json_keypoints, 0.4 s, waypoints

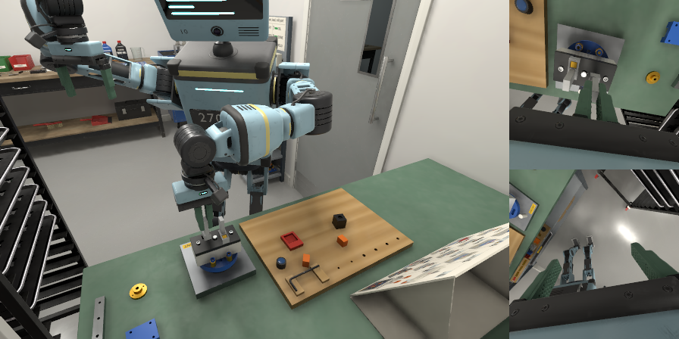R 410 -257 410, 0 0 -100, 0 -100 0, 110. L 571 89 160, 0 0 -100, 59 -81 0, 9. Base. Camera 1008 296 603, -83 -16 -53, -19 98 0
{"right": {"points": [409.4, -257.4, 529.7, 409.7, -192.3, 409.7, 409.8, -322.3, 409.6]}, "left": {"points": [570.9, 88.7, 280.1, 579.3, 76.9, 160.2, 562.4, 100.2, 160.1]}, "base": [0.0, 0.0, 0.000]}

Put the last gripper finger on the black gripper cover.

{"right": {"points": [409.4, -257.4, 529.8, 409.7, -192.2, 409.9, 409.7, -322.2, 409.8]}, "left": {"points": [571.8, 87.2, 268.7, 577.7, 78.9, 148.8, 565.9, 95.1, 148.7]}}
